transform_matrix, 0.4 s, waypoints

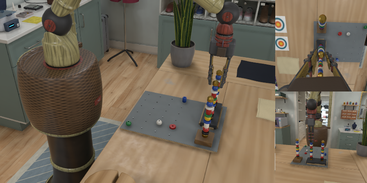R 734 44 232, -1 0 -100, -100 -7 1, 32. Base. Camera 800 -1042 833, -30 79 -53, 94 35 0
matrix: 0.066 -0.998 -0.009 0.734 -0.998 -0.066 0.000 0.044 -0.001 0.009 -1.000 0.232; gripper: 0.032
base: 0.000 0.000 0.000

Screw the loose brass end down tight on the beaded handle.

matrix: 0.833 -0.553 -0.008 0.734 -0.553 -0.833 0.002 0.043 -0.008 0.003 -1.000 0.232
